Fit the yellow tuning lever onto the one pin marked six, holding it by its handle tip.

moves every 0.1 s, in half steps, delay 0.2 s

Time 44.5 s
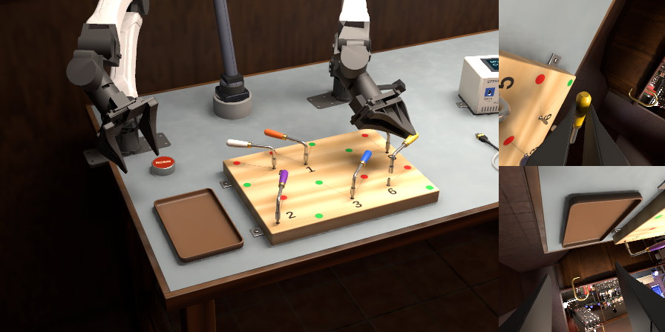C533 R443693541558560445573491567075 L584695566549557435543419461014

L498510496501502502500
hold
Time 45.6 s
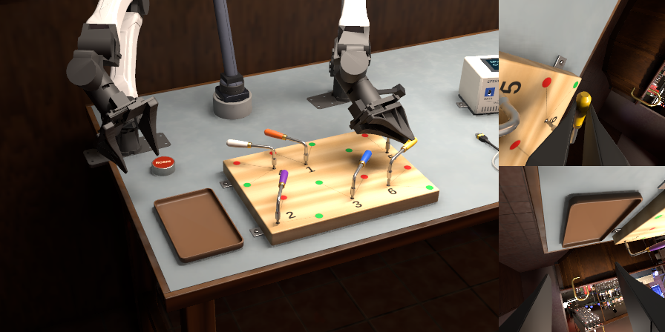C533 R443693541558560445573491567075 L583699566548558435543419460014

L501516497
L500518496
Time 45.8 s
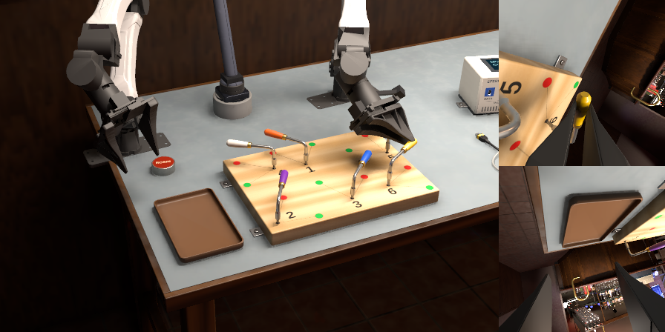C533 R443693541558560445573491567075 L583699565548558434543419460014

L502518495
L502518495502500499500
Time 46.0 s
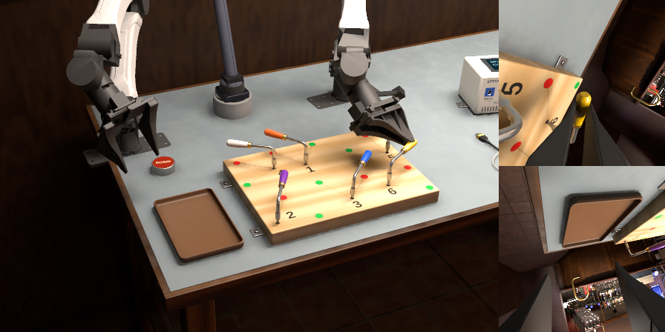C533 R443693541558560445573491567075 L583700565548558434543419460014

L495514496501498497500
L494514496503498496500
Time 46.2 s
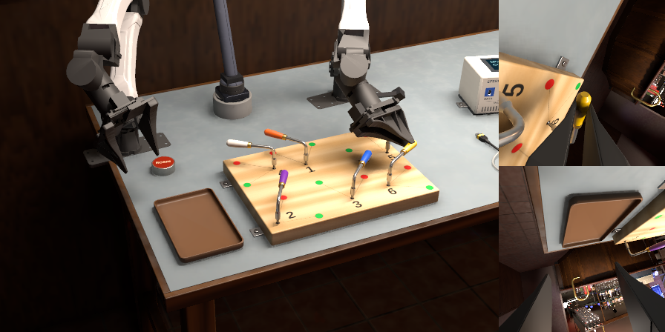C533 R443693541558560445573491567075 L583700565548558434543419460014

L495514498505498497500
L495516498505498497500
